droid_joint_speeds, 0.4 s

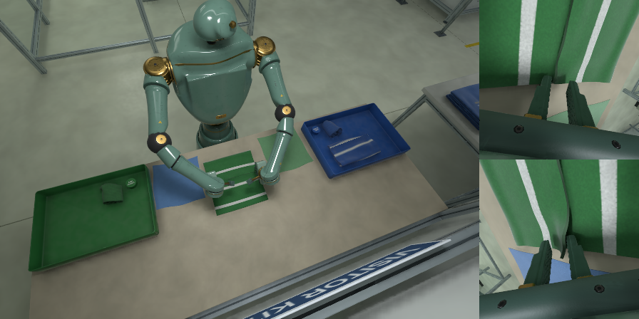R joints 84 18 -111 61 145 -102 -18, 450 -147 35, -52 2 -86, 86 -2 -52, 22. L joints 78 6 -101 44 143 -114 -17, 473 99 36, -52 0 -86, -86 3 52, 22. Torso joints 346. Base. Camera 879 -190 1094, -42 19 -89, 33 94 4

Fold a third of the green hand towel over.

[0.09, 0.09, 0.03, 0.21, -0.30, 0.24, 0.03, 0.74, 0.08, 0.11, 0.02, 0.27, -0.29, 0.28, 0.01, 0.74, 0.000, 0.000, 0.000, 0.000]
